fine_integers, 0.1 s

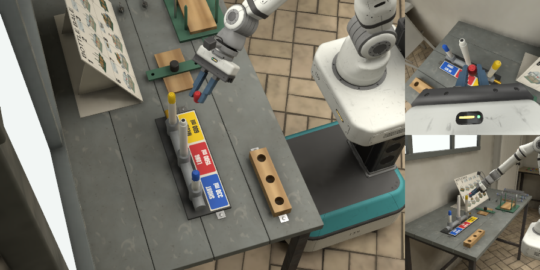R 597 49 226, 65 38 -66, 51 -86 0, 20. Base. Camera 937 976 1617, -19 -49 -85, -94 34 1
59732,4858,22643,-25874,-7045,-11701,1961,0,0,0

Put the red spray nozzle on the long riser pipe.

62906,8244,25315,-25508,-7515,-11622,25,0,0,-3
